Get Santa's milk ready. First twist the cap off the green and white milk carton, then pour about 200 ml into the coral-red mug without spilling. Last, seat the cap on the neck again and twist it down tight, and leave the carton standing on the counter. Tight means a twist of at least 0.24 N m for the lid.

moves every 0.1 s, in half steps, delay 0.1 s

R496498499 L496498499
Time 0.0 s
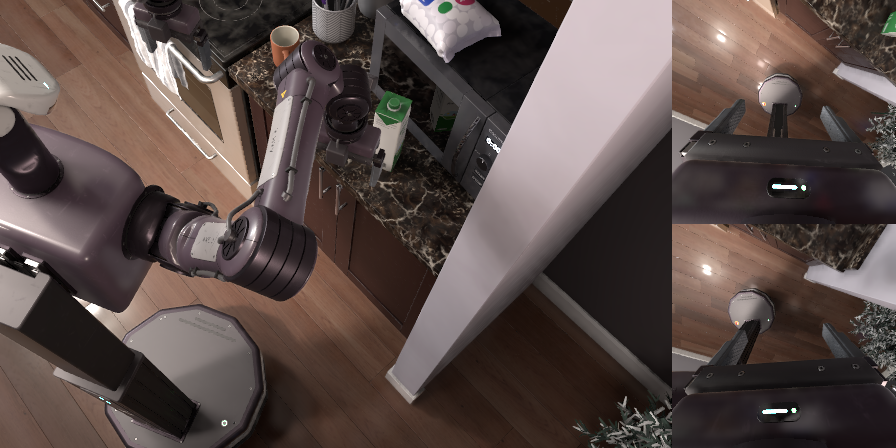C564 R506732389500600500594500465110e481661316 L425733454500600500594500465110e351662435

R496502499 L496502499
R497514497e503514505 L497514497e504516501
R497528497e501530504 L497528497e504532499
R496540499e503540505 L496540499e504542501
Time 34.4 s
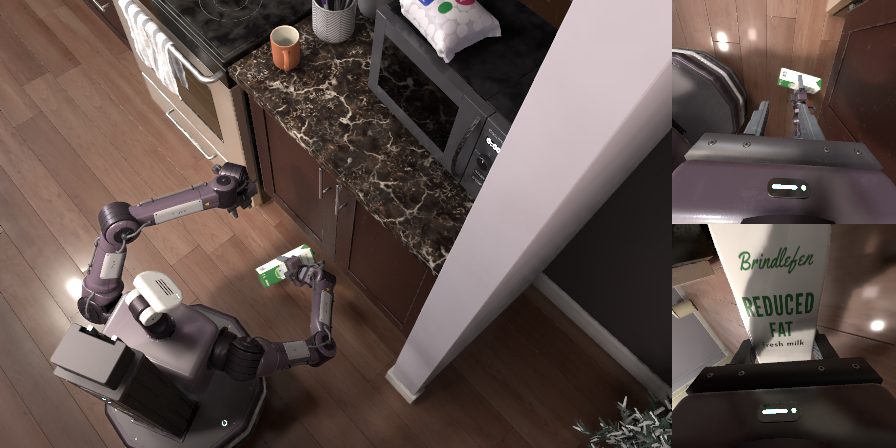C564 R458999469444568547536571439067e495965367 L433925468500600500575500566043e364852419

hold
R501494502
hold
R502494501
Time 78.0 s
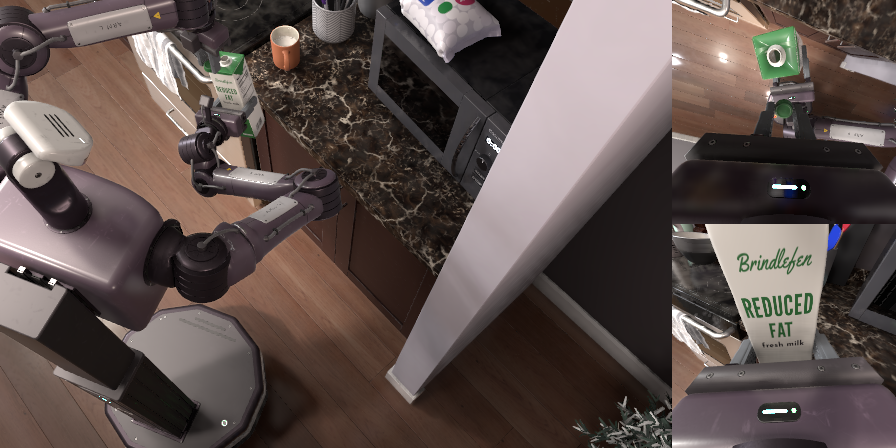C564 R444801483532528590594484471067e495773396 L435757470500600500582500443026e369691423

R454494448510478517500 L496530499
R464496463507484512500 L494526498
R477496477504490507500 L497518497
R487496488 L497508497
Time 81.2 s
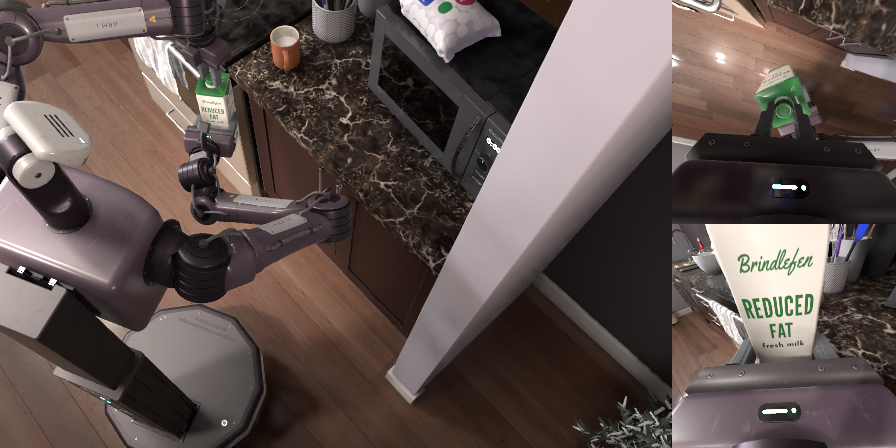C564 R434800471511525596599500488067e500778387 L434767469501600499580499440026e364694430

L494500498504574501500
L496500501504588501500e509484474
L496500501503598503500
L496500499504602501500
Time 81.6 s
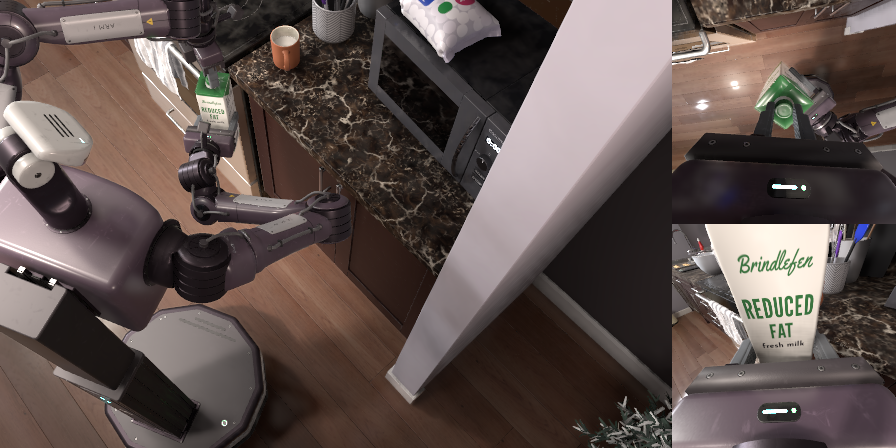C564 R434801471512524596599500488067e500778387 L434768469501600498540498408026e364692427

L496500499504604499500
L496500501506604500500e508496488
L496500501506602500500e507502496
L498500501504602499500e506502500
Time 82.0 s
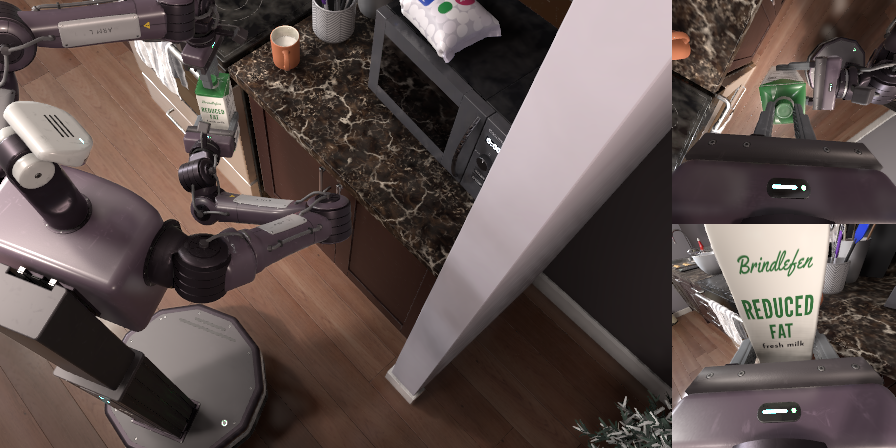C564 R434801471512524596599500488067e500778387 L434768469500600498463498407026e364689423

L498498501504604499500e506502500
L498498501504604499500e504502501
L498498501503604497500e502502501
L498500501503602497500e501502502
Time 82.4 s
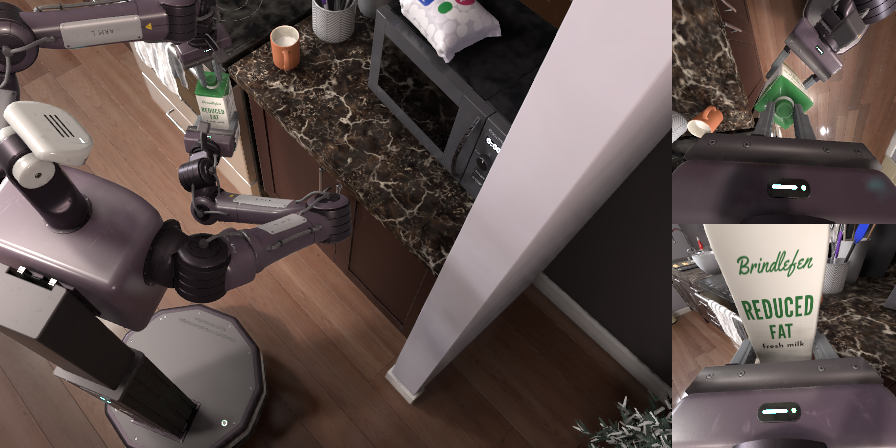C564 R434801472512524596599499488067e500778387 L434768469499600498408498460026e365689423

L498500499503602497500e501502504
L498498499503604497500e501502504
L499498498503604497500e501504504
L499498498501604496500e501504504
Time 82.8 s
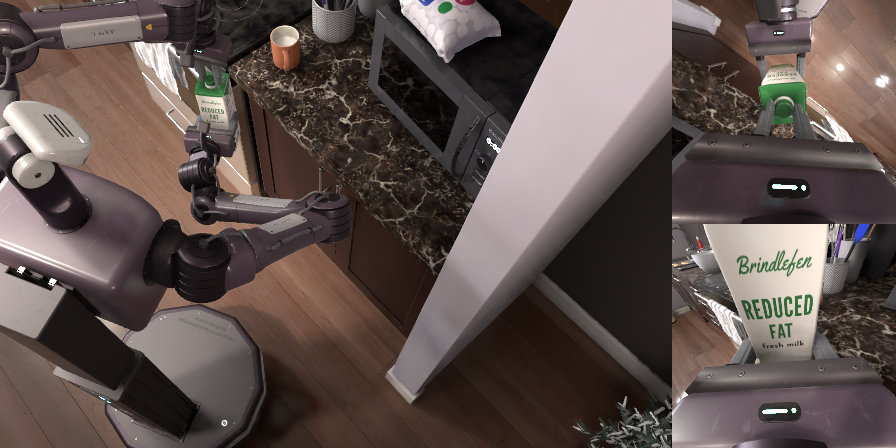C564 R434801471512525596599499488067e500778387 L433768469499600499407499537026e365689422

L499498498501602498500e501502504
L498500499499602498500e500502506
L499500498499602498500e500504506
L499500498499602498500e500506506
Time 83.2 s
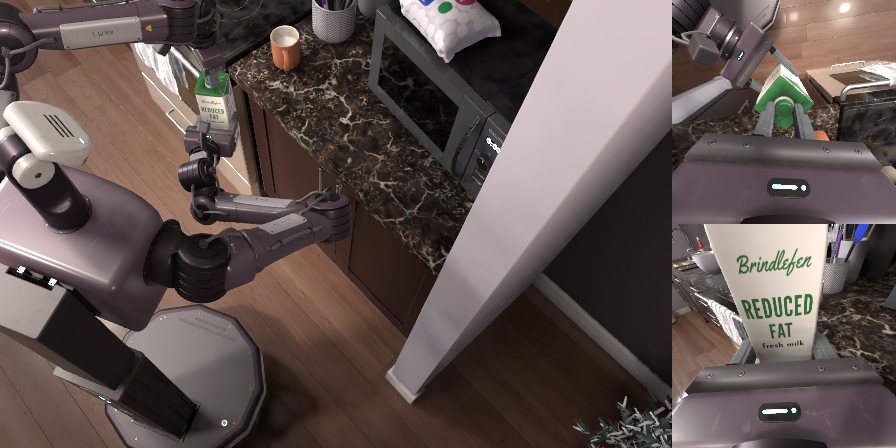C564 R434800471512525596599499488067e500778387 L434768469499600500460499592026e365689422

L497498497499600498500e502504507
L497498497499592498500
L497500497498578499500e505504504
L497500497500560500500
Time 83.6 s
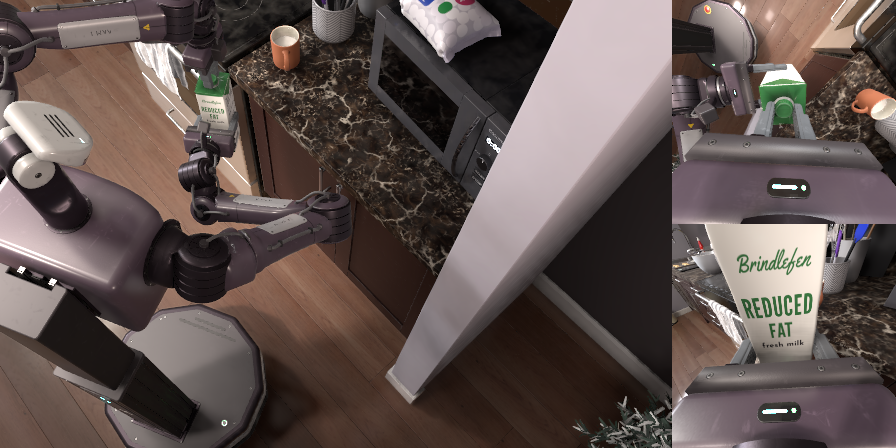C564 R434800471512525596599500488067e500778387 L434768469500600500533500594026e364688422

L497500497500544500500e508508508
L497498497499528502500
L497498497499518502500
hold
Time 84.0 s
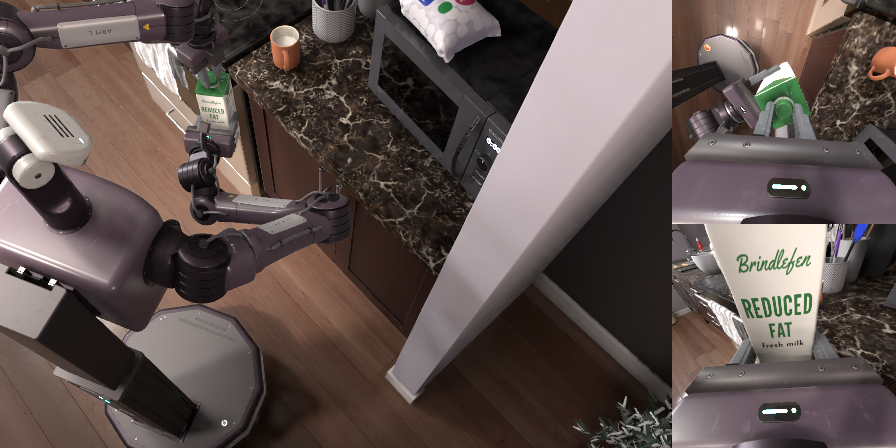C564 R434800471512525596599500487067e499778388 L434768469500600500562500578026e364689423

hold
hold
L495500496500506500519
hold
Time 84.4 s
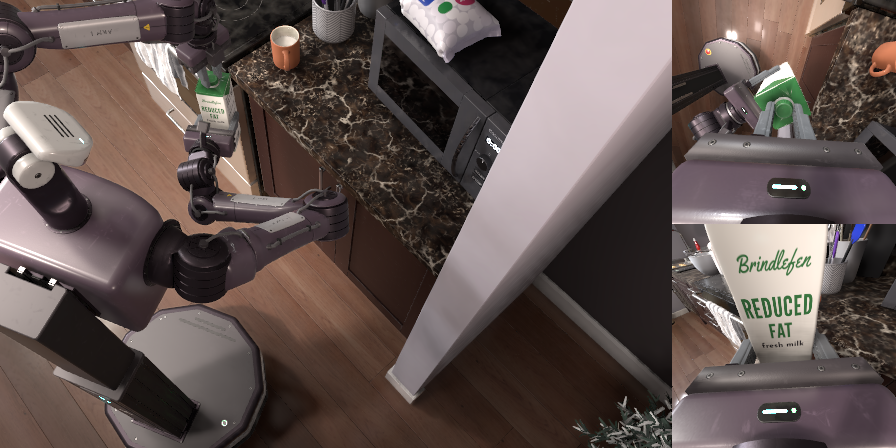C564 R434800472514524596599500486067e498778389 L434768469500600500565499576026e364689423

R491496494
L495498496499504502500
hold
hold
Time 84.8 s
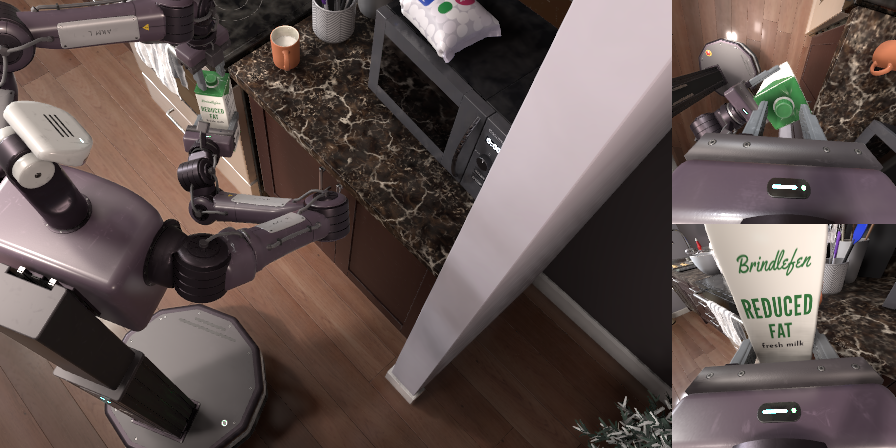C564 R434800472513524596599500487067e499778388 L434768469500600500566500575045e364689422

L497492497
L497478497
L497466497
L497464497
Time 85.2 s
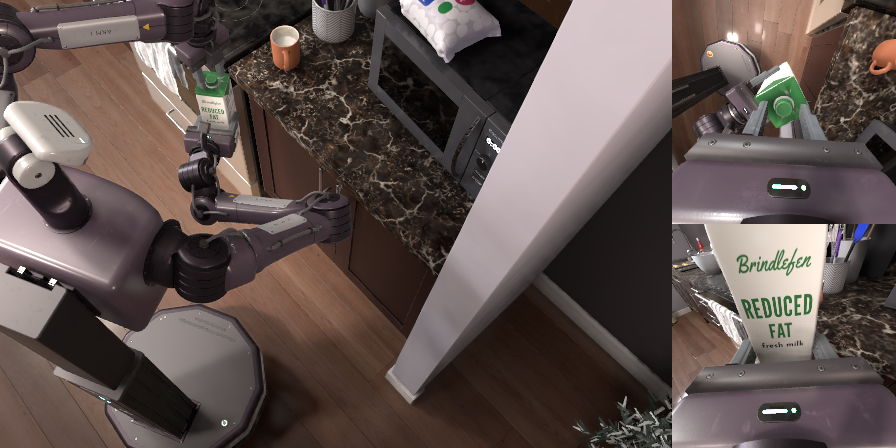C564 R434800471512525596599500488067e500778387 L434766469500600500566500575045e364688421

L497472497
hold
hold
hold
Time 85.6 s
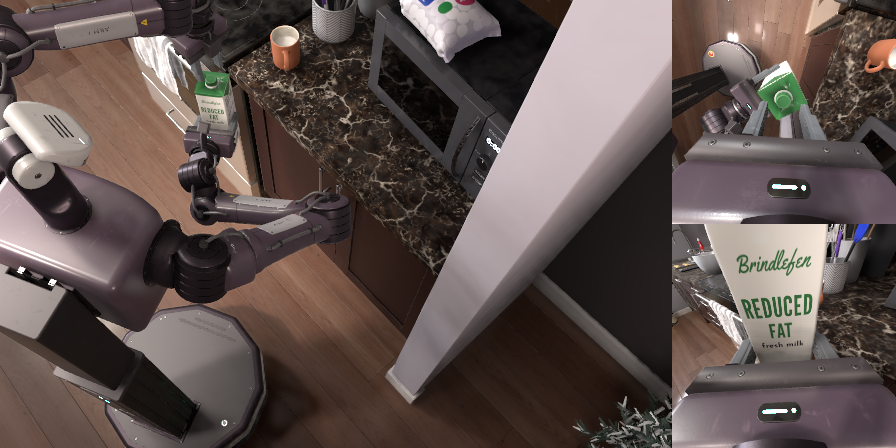C564 R434800471512524596599500488067e500778387 L434761469500600500566500575045e365687419

L496498499
R497496495
R508496494
R524496494502502501500
